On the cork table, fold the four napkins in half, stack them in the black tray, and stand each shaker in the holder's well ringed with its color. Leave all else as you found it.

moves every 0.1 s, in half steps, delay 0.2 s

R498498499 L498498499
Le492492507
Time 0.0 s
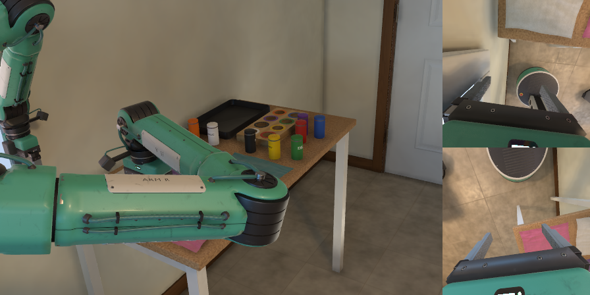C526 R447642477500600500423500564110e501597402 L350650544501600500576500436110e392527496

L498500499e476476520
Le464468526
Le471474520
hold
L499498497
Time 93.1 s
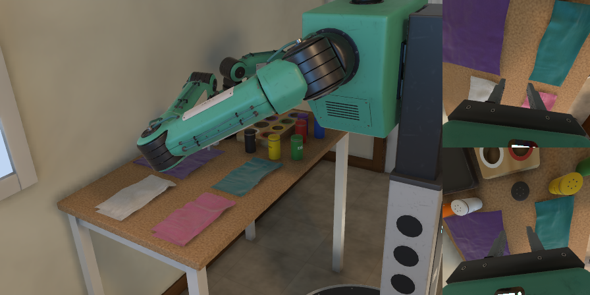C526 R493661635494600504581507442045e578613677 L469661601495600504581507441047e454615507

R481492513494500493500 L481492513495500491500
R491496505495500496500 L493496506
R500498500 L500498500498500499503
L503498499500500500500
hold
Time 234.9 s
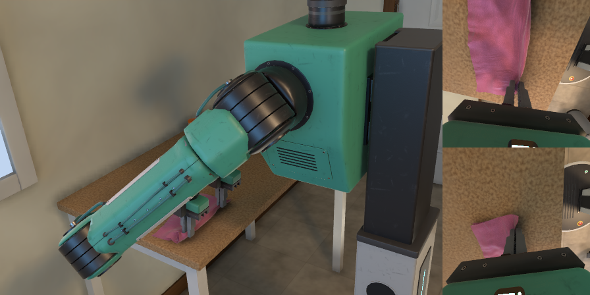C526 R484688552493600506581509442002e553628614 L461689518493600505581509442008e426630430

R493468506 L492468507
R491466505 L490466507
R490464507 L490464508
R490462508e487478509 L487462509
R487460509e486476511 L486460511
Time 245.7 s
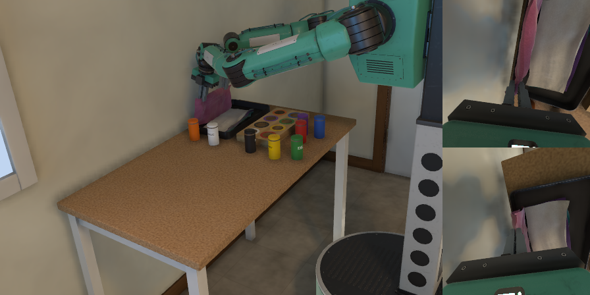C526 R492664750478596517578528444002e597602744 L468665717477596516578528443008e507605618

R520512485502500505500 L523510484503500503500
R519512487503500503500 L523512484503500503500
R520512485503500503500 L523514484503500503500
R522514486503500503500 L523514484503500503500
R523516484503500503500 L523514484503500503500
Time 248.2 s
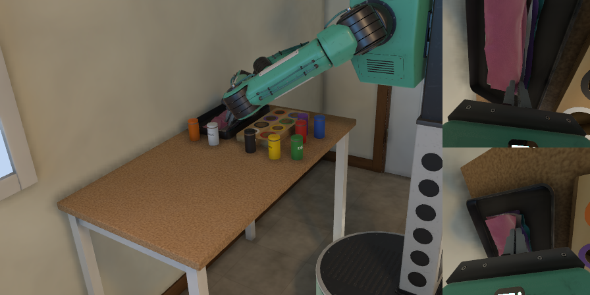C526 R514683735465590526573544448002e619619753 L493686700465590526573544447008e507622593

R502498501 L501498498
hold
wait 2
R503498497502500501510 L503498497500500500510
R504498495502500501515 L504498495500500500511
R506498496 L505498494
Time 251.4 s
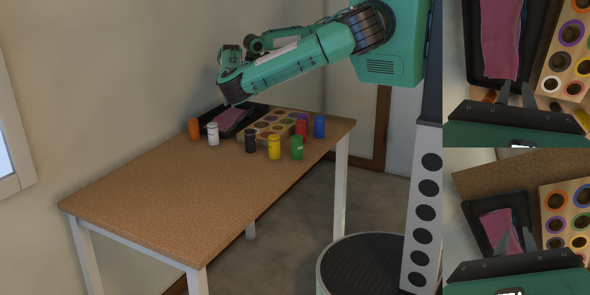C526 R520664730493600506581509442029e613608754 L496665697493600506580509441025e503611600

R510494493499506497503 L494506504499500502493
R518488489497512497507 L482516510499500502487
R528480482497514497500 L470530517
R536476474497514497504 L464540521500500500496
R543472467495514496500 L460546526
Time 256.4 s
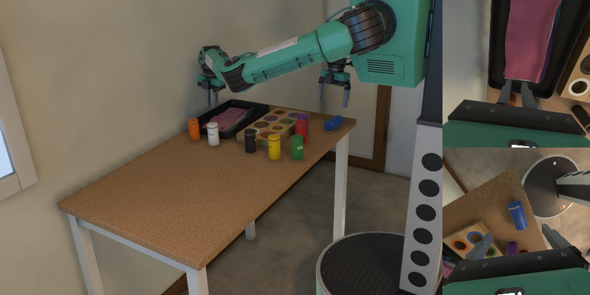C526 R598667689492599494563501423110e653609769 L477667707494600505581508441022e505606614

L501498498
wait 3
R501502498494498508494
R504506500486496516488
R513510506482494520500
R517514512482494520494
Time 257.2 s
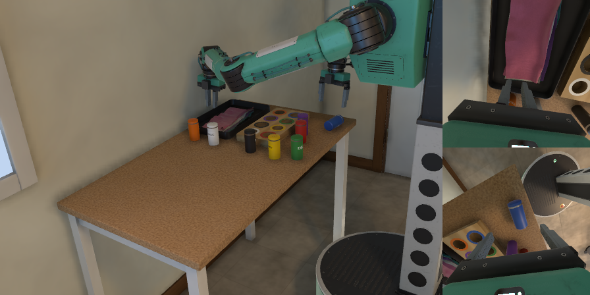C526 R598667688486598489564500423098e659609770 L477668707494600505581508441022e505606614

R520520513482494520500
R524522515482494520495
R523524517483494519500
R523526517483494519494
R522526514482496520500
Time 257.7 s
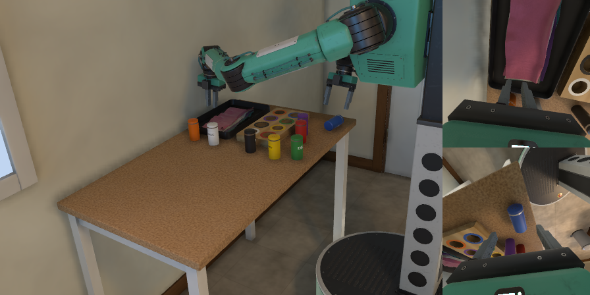C526 R603674693469590470569500428081e685603771 L477667707494600505581508441022e505606614

R520524513482496520494
R514524508482494520500
R506522501483494519500
R498522495491498511500
R493524490
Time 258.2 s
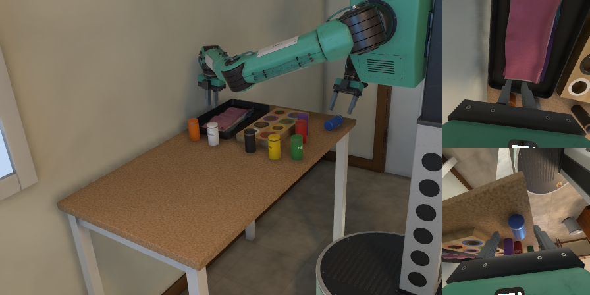C526 R607680696457578455572501431075e699597769 L477667707494600505581508441022e506606614

R487526485
R484526482500500500500
R483526479e469530501
R483522479e469528501
R486516483
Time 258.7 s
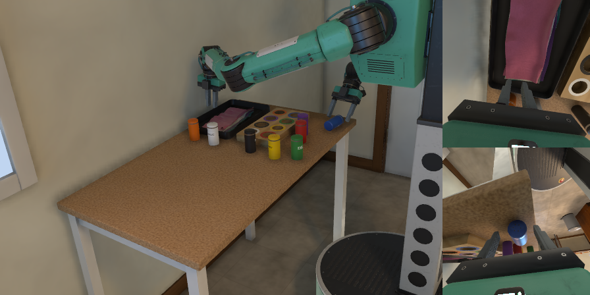C526 R604687693456577454572501431075e694603768 L477667707494600505581508441022e505606614

R492510488
R497504492
R500500496
hold
hold
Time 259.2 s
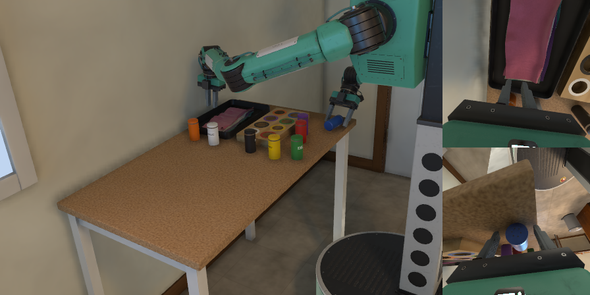C526 R602690690455577454572501431075e691607768 L477667707494600505581508441022e505607614

R502498496500500500493
hold
R501498498500500500493
hold
R499500497500500500493
hold
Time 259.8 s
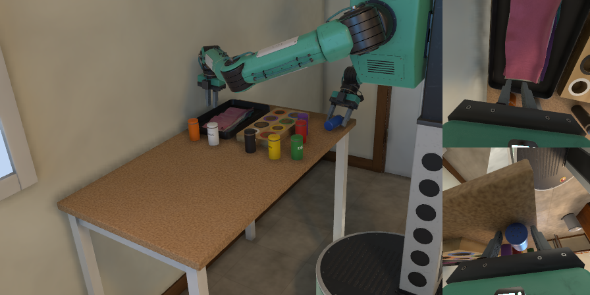C526 R602690690456577454572501431056e691607768 L477667707494600505581508441022e505607614

R502498496500500500493
hold
R501498498502500501493
hold
R499498497500500500493
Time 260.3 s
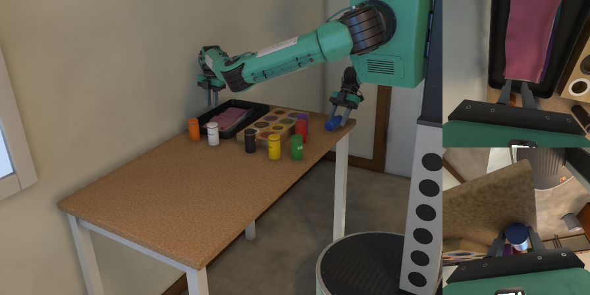C526 R602690690455577455572501431042e691607768 L477667707494600505581508441022e505607614

hold
hold
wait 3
R501488498
R501476498
R499464497
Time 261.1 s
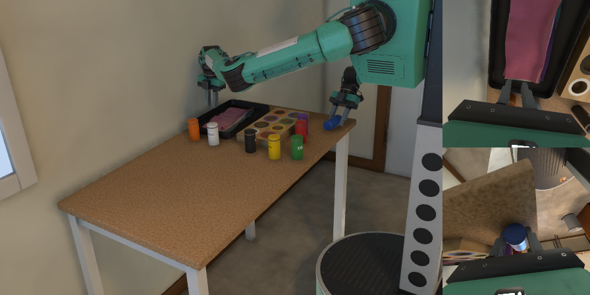C526 R601690690455577454572501431042e691607768 L477667707494600505581508441022e505607614

R498454499
R496450500
R496454500501498503500
R492462503509490509500
R491470505517482516500
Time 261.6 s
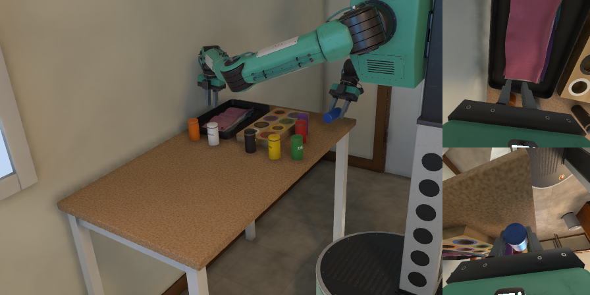C526 R601678691455577455572501431042e693602769 L477667707494600505581508441022e505607614

R489474506521478521500
R488474508521476521500
R484476510523476521500
R483478512523478521500
R482478511523478521500
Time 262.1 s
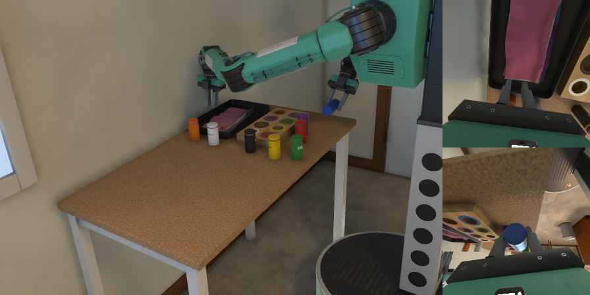C526 R598672693451577459581523447042e693598770 L477667707494600505581508441022e505607614

R481478513521478521500
R480480515522478519500
R480482515524478520500
R480484511523476521500
R480486511521476521500
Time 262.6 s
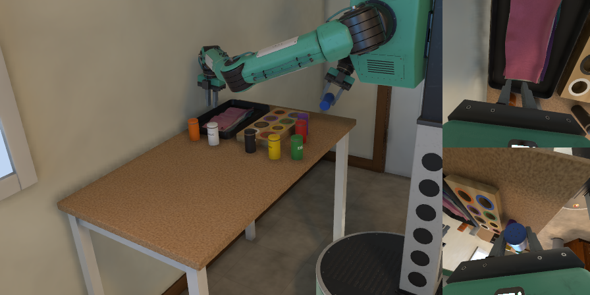C526 R592666698444575464583550475042e692596771 L477667707494600505581508441022e505607614

R482488511523478517500
R480488511525482513500
R478490510525482513500e475494506
R477490512527482514500
R476490509527482512500
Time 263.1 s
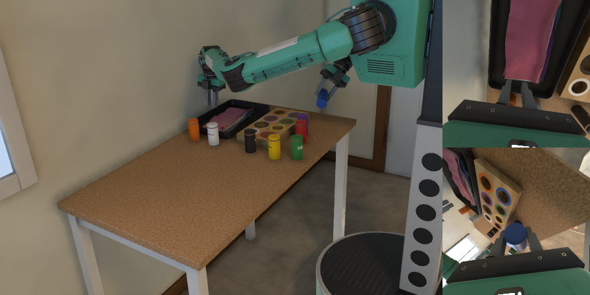C526 R587664701439573469576565503042e689594772 L477667707494600505581508441022e505606614

R476490509526482511500
R476490509526482511500
R474490508527480514500
R475492506525480513500
R475492506525482513500
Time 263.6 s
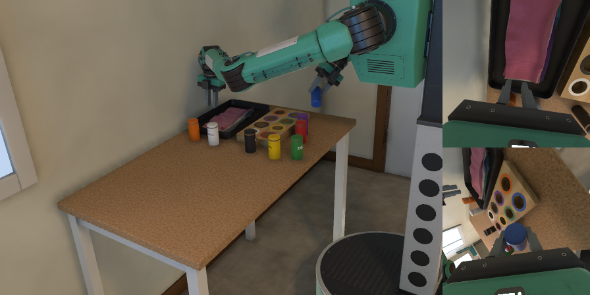C526 R581662704436573475566569529042e684593774 L477667707494600505581508441022e505606614

R475492506527482514500
R478494505527482512500
R479494504526482511500
R480496504526482511500
R480498504526482510500
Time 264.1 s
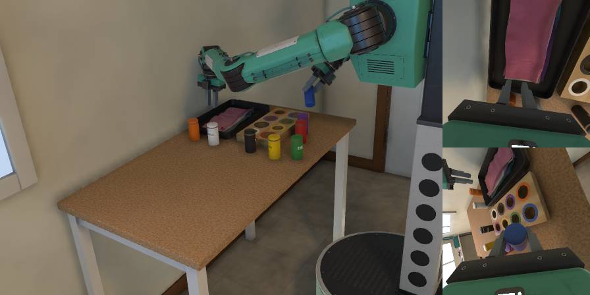C526 R574660707431570481551566556042e679594775 L477667707494600505581508441022e505606614

R482498505527484508500
R481498503530484507500
R482498501531484505500
R481498503531484505500
R481500503529484504500
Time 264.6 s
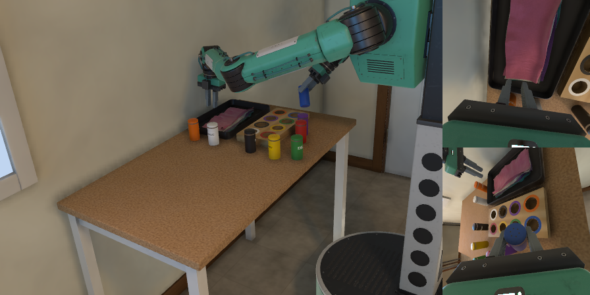C526 R568660708428568488534550580042e672594775 L477667707494600505581508441022e505606614

R484502502529484504500
R484500502531484505500
R484500502531484505500
R484502502529482504500
R488502501528482506500
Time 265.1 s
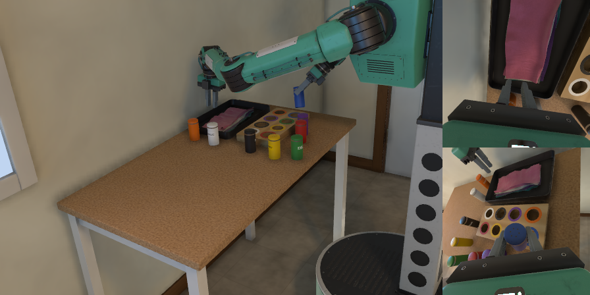C526 R564661709426568495520529594042e664593775 L477667707494600505581508441022e505606614

R491500500530484507500e473492501
R494502499531484505500e470496498
R494502499527486503500
R498506499516490503500
R501508498
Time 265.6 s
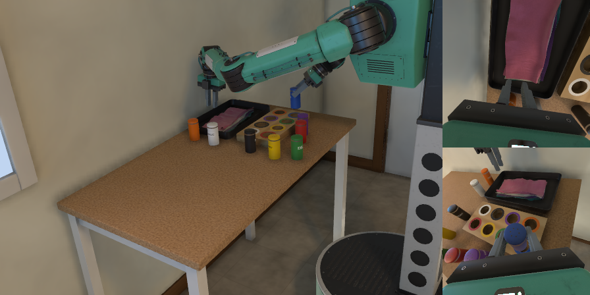C526 R561662710424565501504503600042e658593775 L477667707494600505581508441022e505606614

R503512497
R502512496
R501512498
R501508498
hold
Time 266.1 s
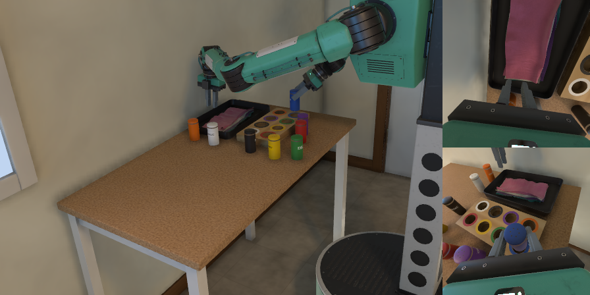C526 R561665710423564502501498600042e658595775 L477667707494600505581508441022e505606614

hold
R501498498
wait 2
R502500496
R502502496
R502504495
R502504495
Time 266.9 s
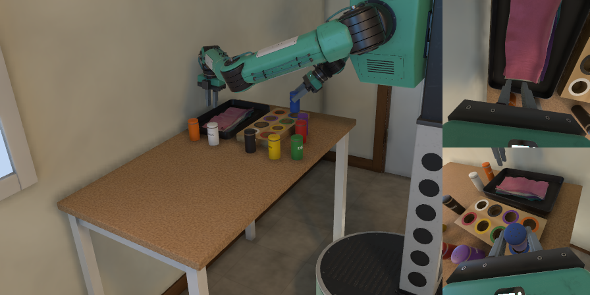C526 R561666710423564502501498600042e658595775 L477667707494600505581508441022e505606614

R502506496
R501508498
R501508498
R502508496
R502510496
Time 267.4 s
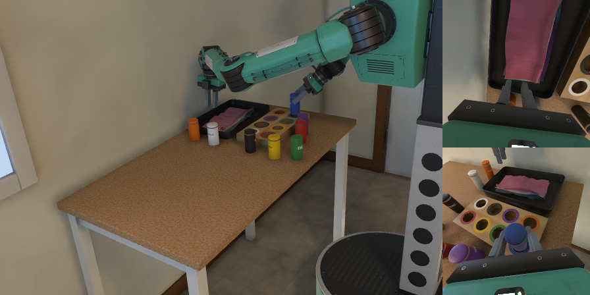C526 R561669710423564502501498600042e657597774 L477667707494600505581508441022e505606614

R501510498
R501512498
R501514498
R501516498
R501514498
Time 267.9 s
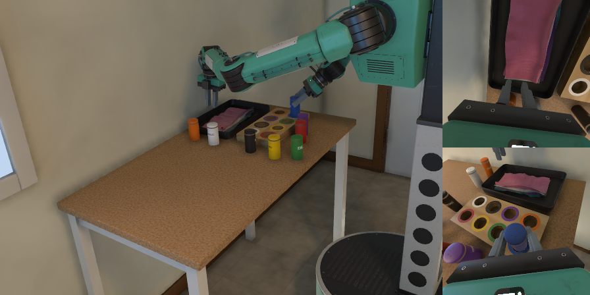C526 R561672710423564502501498600042e657599774 L477667707494600505581508441022e505606614

R502510496
R501506498
R501504498
R501500498
hold
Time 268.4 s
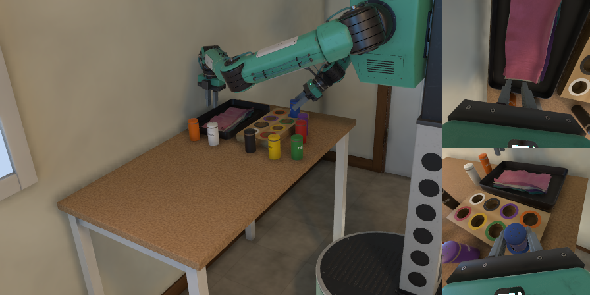C526 R561675710423564502501498600042e657601773 L477667707494600505581508441022e505606614

hold
R501498498502500501520
hold
hold
hold
R503494497
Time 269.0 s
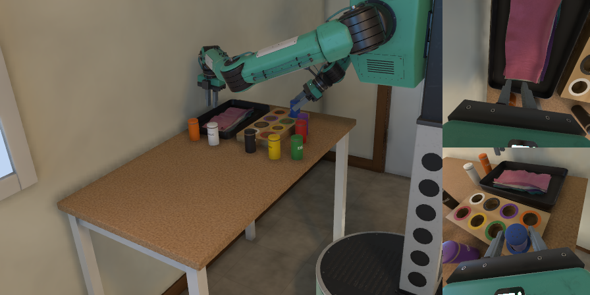C526 R561675710423563502501498600062e657601773 L477667707494600505581508441022e505606614

R505486498
R507472499
R512458497
R515446496
R517440497
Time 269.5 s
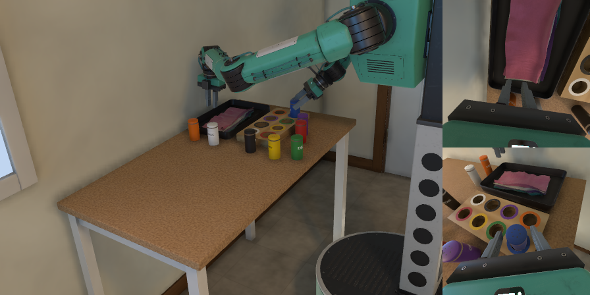C526 R562671710423563502501498600062e659598774 L477667707494600505581508441022e505606614

R512450497e507464510
hold
R501494498
hold
hold
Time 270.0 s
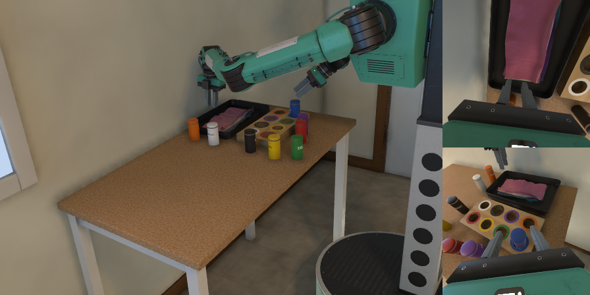C526 R565661710423563502501498600062e661592776 L477667707494600505581508441022e505606614

R503498493502496490500 L500496496500500500505
R503498488505490480500 L495494491498500499511
R502498481506488476500 L491492487499500497500
R501498474506486476500 L488490483499500497505
R502496466504486476500 L485488480
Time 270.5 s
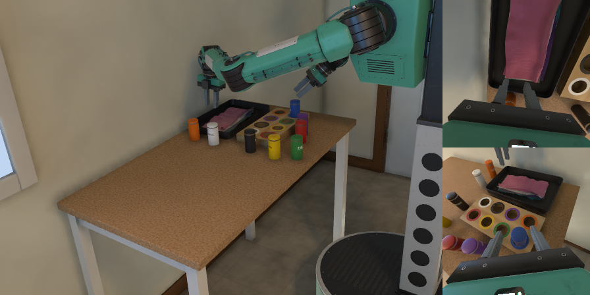C526 R565661708429570500496496600062e655587776 L476667706494600504581507441033e505606614

R501494463504488476500 L482488477498500499506
R503494460506488476500 L481490474
R504494458506488476500 L481490474499500497505
R502492457506488476500 L480492476
R501494459506488476503 L482494477501500498503
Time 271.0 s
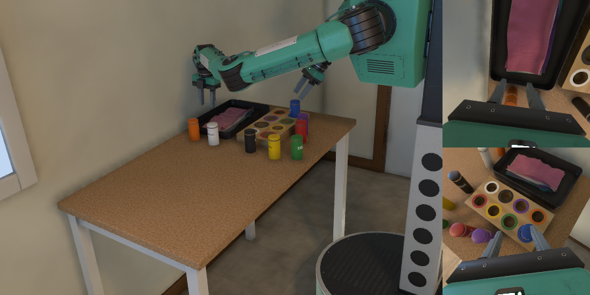C526 R566660698448585496482493598062e637576774 L471664700496600503581505441049e503605610

R502496461504486476500 L483496475
R503498464504486476500 L483498475498500499503
R503500464505488478500 L482500472
R500506465505490480500 L480500471498500499500
R499510464504490482500 L477502468
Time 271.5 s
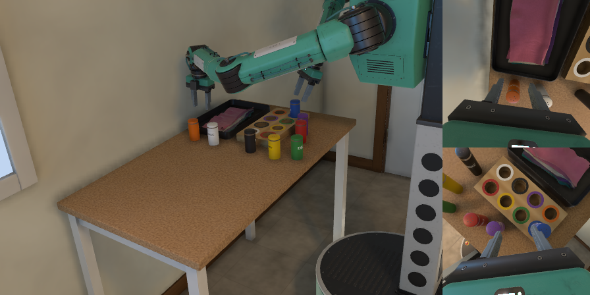C526 R566660689466594496470493595065e618567766 L466664695498600503581504441055e502604606

R499512462504490482500 L477502468498500499505
R500514461504490482500 L479502469
R501516463504490482500 L480500471499500497503
R501514468504490482500 L483502475
R501512474506490483500 L487500481500500500503
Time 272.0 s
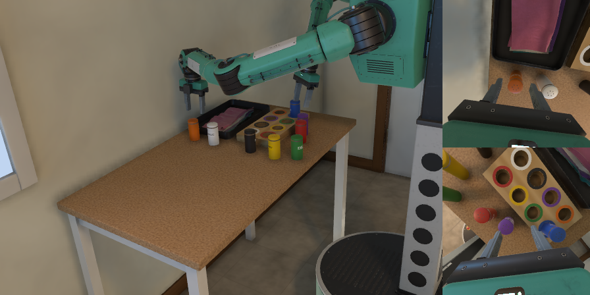C526 R565663680483598497460496592065e604565756 L460665687498600501581502441063e500604601

R504510482506490483500 L491500485500500500500
R506506487504490482500 L496498489
hold
R503500499502498496500 L503496499498500499500
hold
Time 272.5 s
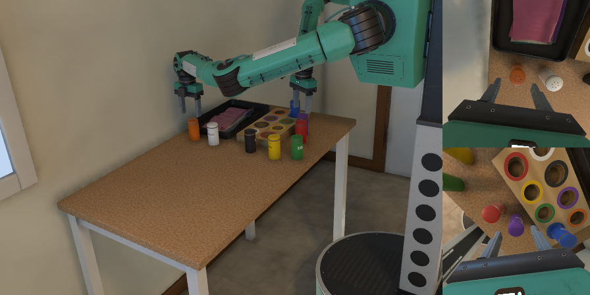C526 R566666675499600501451499587065e596565749 L456666683500600501581501441066e500604599

R502498501500500500500
L503498499
hold
hold
hold
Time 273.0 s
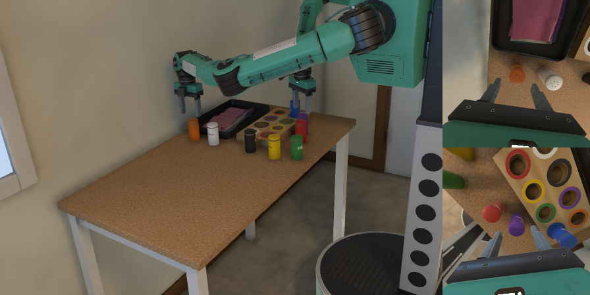C526 R566666675500600501451499587065e595565749 L456666683500600501581500441066e500604599

R504500502
L504498502e501494507
R504500502
L503496499
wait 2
R504504500 L504504500
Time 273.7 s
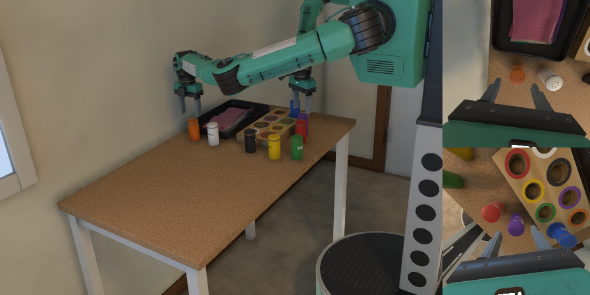C526 R566666675500600501451499587065e596565749 L457665683500600501581500441066e499603599

R506510501 L508512501
R505516502497500501500 L508518501
R504520502 L507522503499498502500
R504524502 L505524502
R504526500 L504526502500500500500
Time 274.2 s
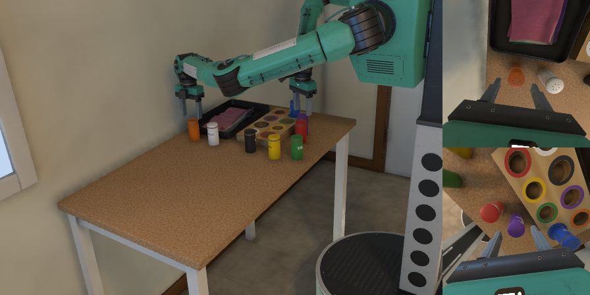C526 R566670675500600500451500587065e596568750 L457669683500600500581500442066e500605600

R503528499 L503528499
R503526499 L503530499
R502520501 L503524499
R502514501 L503514499
L503504499
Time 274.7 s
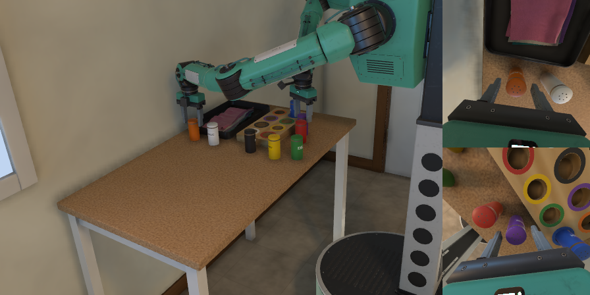C526 R566677676500600500451500587065e595573749 L458678683500600500581500442066e502609601

R503502499 L503500499
hold
R503498499500500500495 L504498500500500500495
R503498499
R503498499500500500495 L502498501500500500495
L502496501500500500495
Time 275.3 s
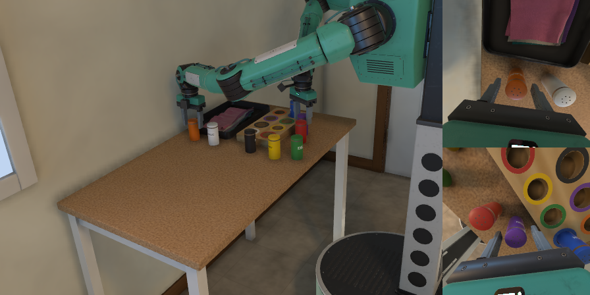C526 R566678675500600500451500587060e595574749 L458678683500600500581500442061e502609602

R502498501500500500495 L503496499500500500495
L503496499500500500495
R503498499500500500495 L503498499500500500495
R503500499 L503498499500500500495
R503500499500500500495 L503498499500500500495
